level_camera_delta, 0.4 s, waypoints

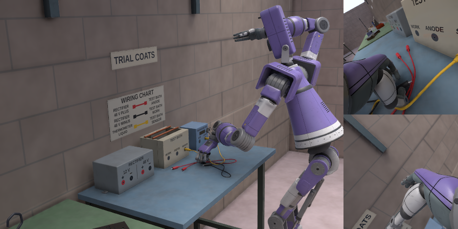R 376 103 2323, -98 16 -8, -7 6 100, 96, tips 15 -12 123, 21 106 124, 4 106 125, -13 107 122. L 133 779 2074, -17 99 3, 66 9 74, 13, tips 17 -27 106, 18 -67 107, 6 -43 74, -10 -40 66. Base. Camera 784, -1 23 97, 100 5 0

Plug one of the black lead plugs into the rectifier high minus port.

R500500500 L503511500510500491495t500496500i500504500m500500500r500500500
